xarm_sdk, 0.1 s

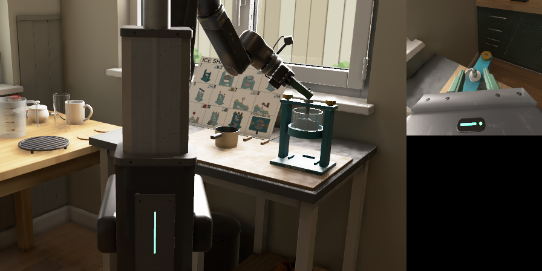R 289 -448 241, -13 -80 -59, -99 15 0, 44. Base. Camera -1136 -4 505, 96 -9 -27, -9 -100 3
arm.set_servo_cartesian([288.6, -448.3, 240.6, 179.5, -54.2, -98.3])
arm.set_gripper_position(338)
base.move(0.0, 0.0, 0.0)

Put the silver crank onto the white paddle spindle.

arm.set_servo_cartesian([297.4, -417.2, 259.6, 179.5, -54.1, -97.3])
arm.set_gripper_position(316)
